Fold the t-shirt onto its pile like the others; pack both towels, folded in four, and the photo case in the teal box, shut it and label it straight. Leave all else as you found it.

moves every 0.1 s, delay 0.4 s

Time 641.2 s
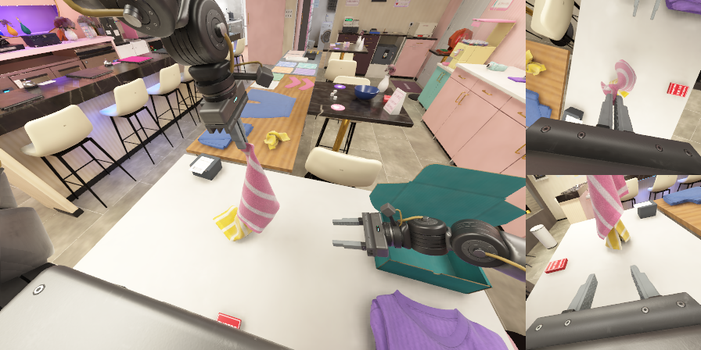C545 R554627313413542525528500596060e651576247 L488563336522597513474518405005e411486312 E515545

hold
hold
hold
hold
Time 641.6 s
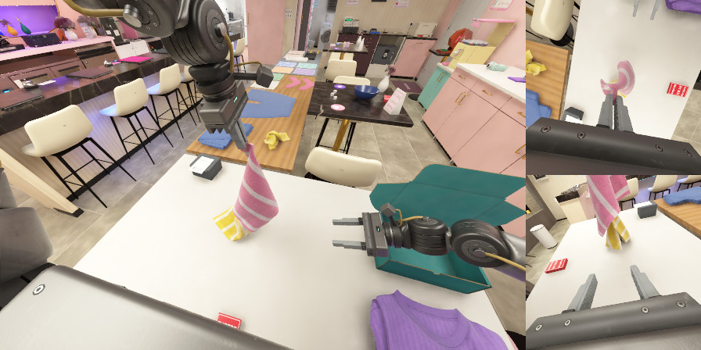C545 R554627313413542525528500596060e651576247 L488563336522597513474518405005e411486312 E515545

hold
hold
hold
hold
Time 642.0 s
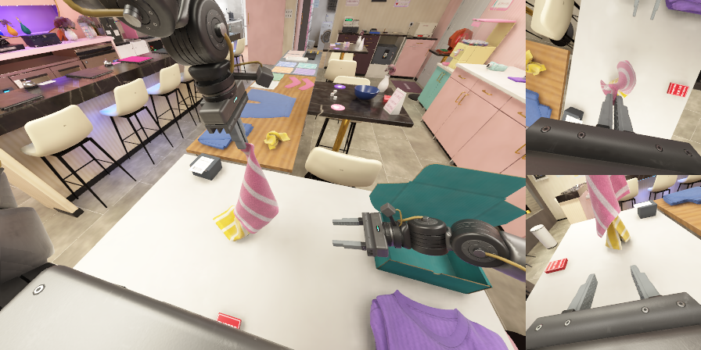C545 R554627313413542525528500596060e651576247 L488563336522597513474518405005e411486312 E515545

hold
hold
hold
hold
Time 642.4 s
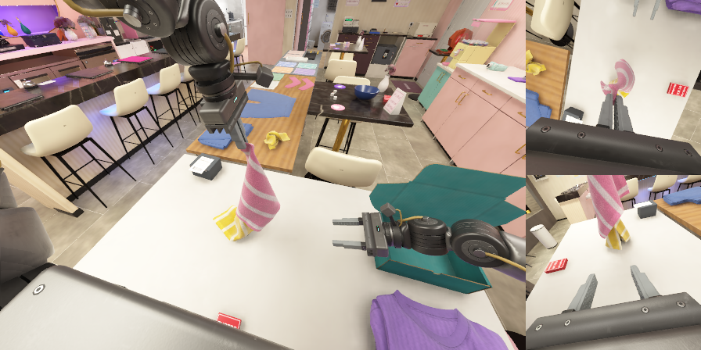C545 R554627313413542525528500596060e651576247 L488563336522597513474518405005e411486312 E515545

hold
hold
hold
R486507509500496498500
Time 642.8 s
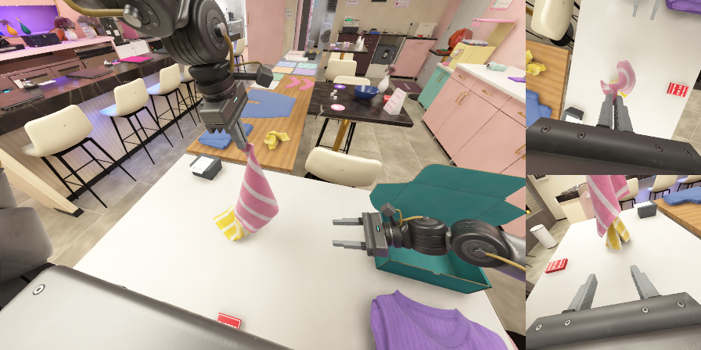C545 R554627313413542525528500596060e651576247 L488563336522597513474518405005e411486312 E515545

R472515518500492497500
R463520524499490496500e472509552
R463521524499490496497e469507551
R463520523500490497500
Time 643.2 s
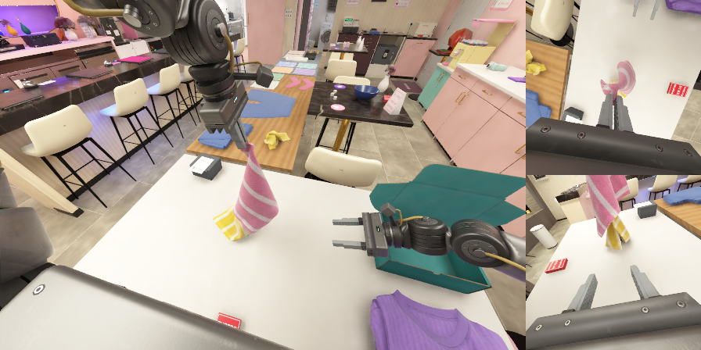C545 R554627313413542525528500596060e651576247 L488563336522597513474518405005e411486312 E515545

R464519522500490497500
R465519523500490497500
R465519523500490498500
R464519523500490499500
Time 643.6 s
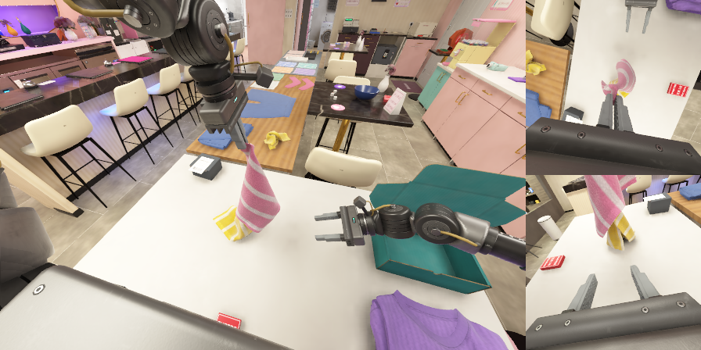C545 R541634321413546514516500599060e641580265 L488563336522597513474518405005e412486312 E515545

R464519523500490499500
R465519523500490499500
R467517521500490499500
R478511514
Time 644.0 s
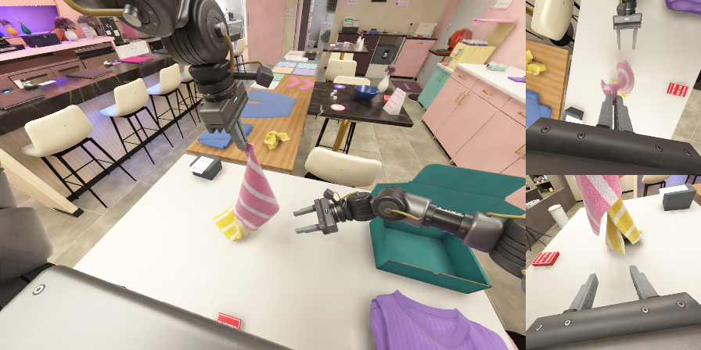C545 R527642331413549501501499600057e625583283 L488563336522597513474518405005e411486312 E515545

hold
R500501500500500500500
hold
hold
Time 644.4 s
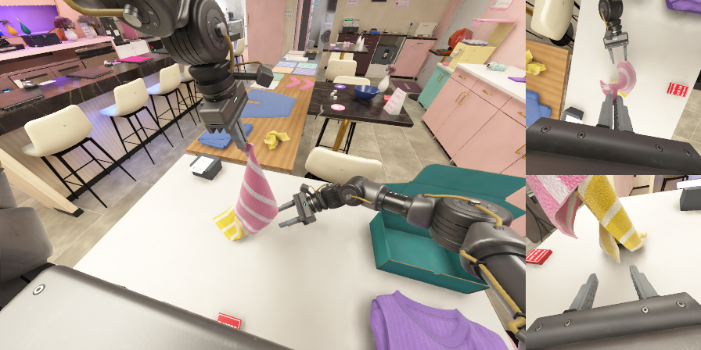C545 R513650340414550488486500599057e604584297 L488563336522597513474518405005e412486312 E515545

hold
hold
hold
R500500500
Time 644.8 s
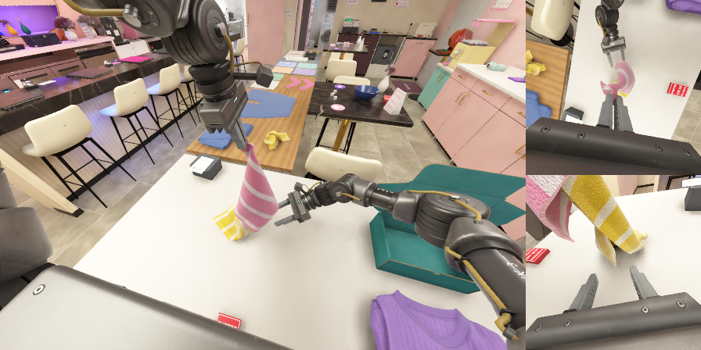C545 R510651341414550487484500599057e599585299 L488563336522597513474518405005e411486312 E515545

hold
hold
hold
hold
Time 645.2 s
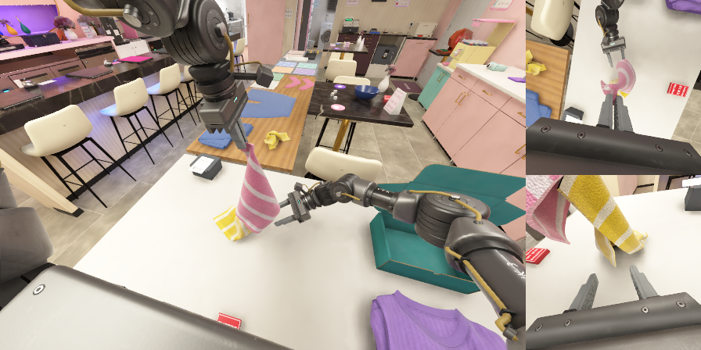C545 R511651341414550487485500599057e600585299 L488563336522597513474518405005e412486312 E515545

R500499500
hold
hold
R500500500
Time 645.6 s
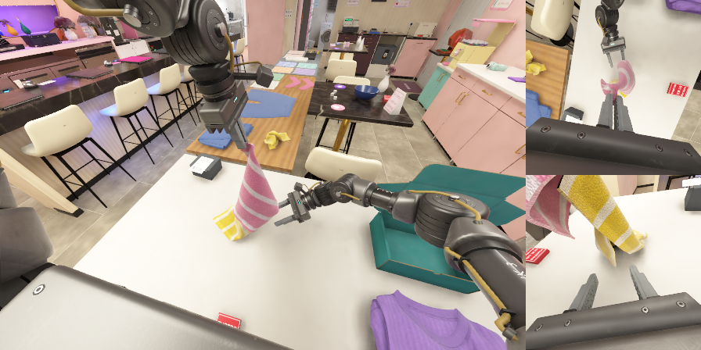C545 R510651341414550487485500599057e600585299 L488563336522597513474518405005e412486312 E515545

hold
hold
hold
hold
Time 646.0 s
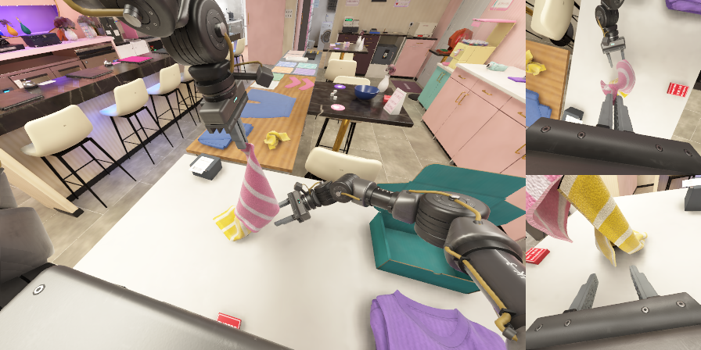C545 R510651341414550487485500599057e599585299 L488563336522597513474518405005e411486312 E515545

hold
hold
hold
hold
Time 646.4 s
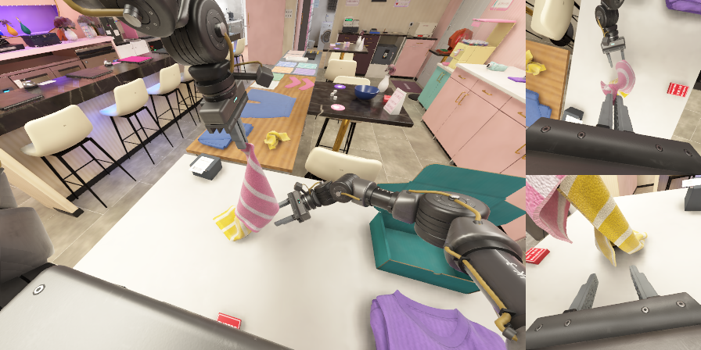C545 R510651341414550487485500599057e599585299 L488563336522597513474518405005e411486312 E515545

hold
hold
hold
hold
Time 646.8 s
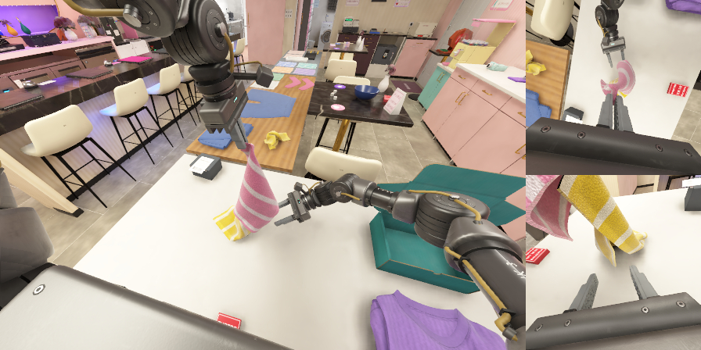C545 R510651341414550487485500599057e599585299 L488563336522597513474518405005e412486312 E515545

hold
hold
hold
R498501499500500500490
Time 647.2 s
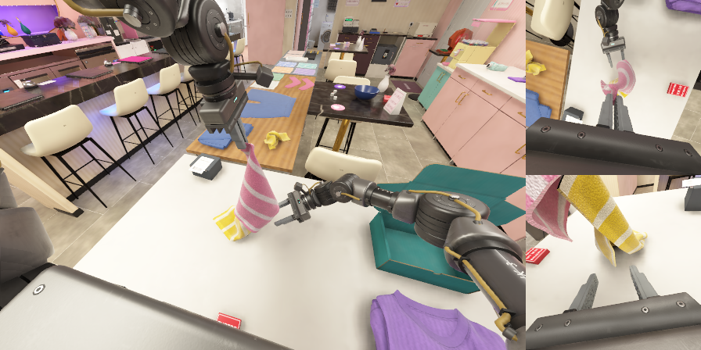C545 R510651341414550487485500599057e599585299 L488563336522597513474518405005e411486312 E515545

R488508497
R477516495500500500487
R471520494
R472519495
R474517495
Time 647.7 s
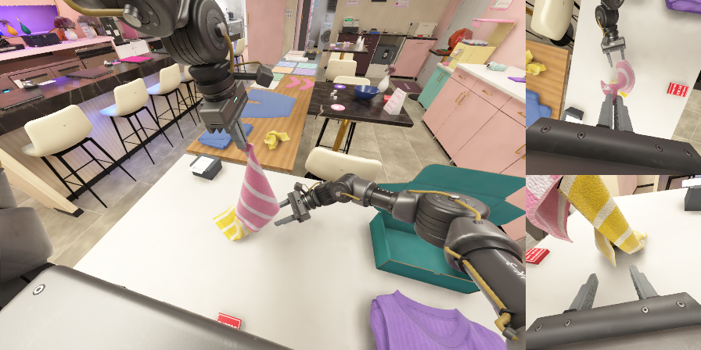C545 R510651341414550487485500599057e599585299 L488563336522597513474518405005e411486312 E515545

R477514496
R478513496
R481511497
R488507498
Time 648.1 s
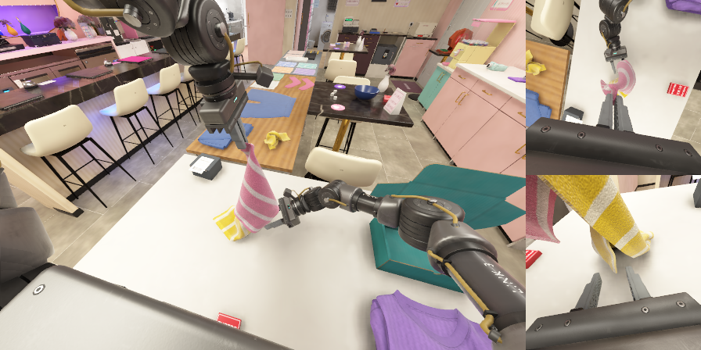C545 R500658339414550486484500599044e591590300 L488563336522597513474518405005e412486312 E515545

R495502499
hold
R500499500500500500460
R500499500500500500460
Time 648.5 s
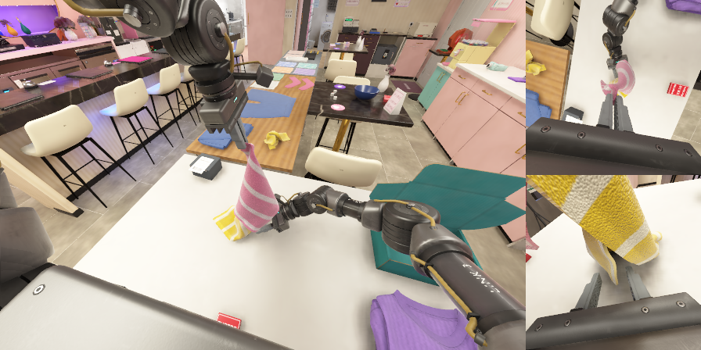C545 R491663338414550486484500599044e583594300 L488563336522597513474518405005e411486312 E515545

R500500500500500500460
R500500500500500500472
hold
hold
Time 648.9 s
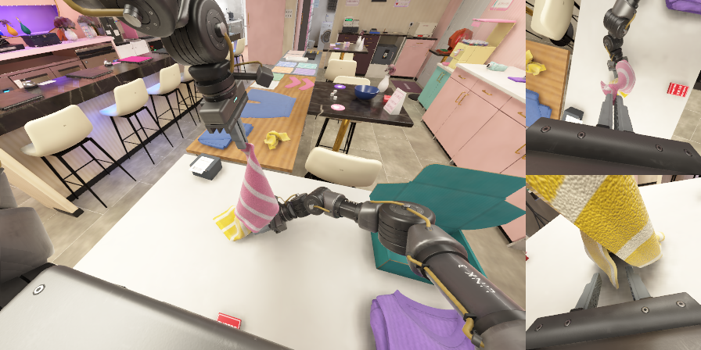C545 R490664338414550487485500599043e582595300 L488563336522597513474518405005e411486312 E515545

hold
hold
hold
hold
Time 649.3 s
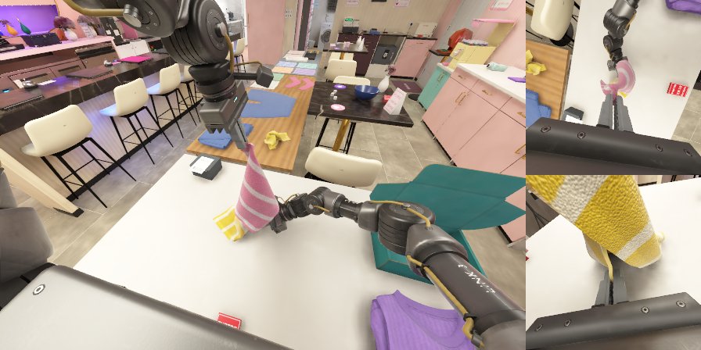C545 R490664338414550487485500599003e583595300 L488563336522597513474518405005e412486312 E515545

hold
hold
hold
hold
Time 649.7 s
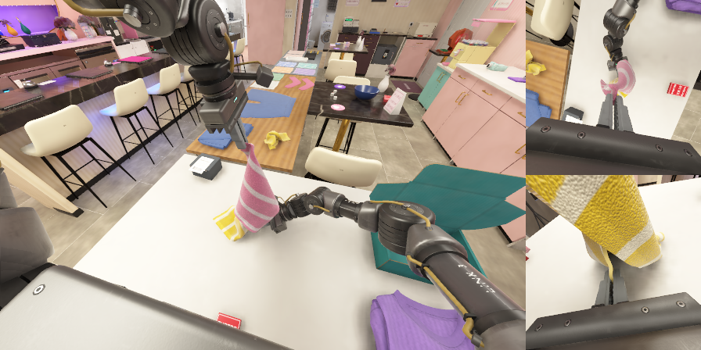C545 R490664338414550487485500599003e582595300 L488563336522597513474518405005e412486312 E515545

hold
R502500499 L499500501
R509498495500503499500 L489499507
R517496490500506498500 L479499513
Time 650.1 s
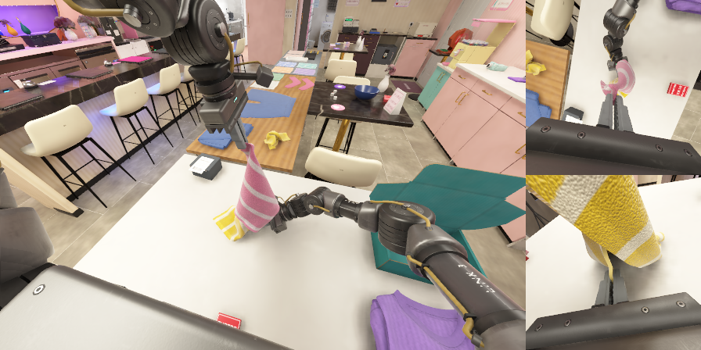C545 R490664338414550487485500599003e582595300 L488563336522597513474518405005e411486312 E515545

R522494487500507497500 L472498516
R523493486500507497500 L471498517
R523494487500507498500 L471498517e479506495
R523495487500507498500 L472499517e481505494
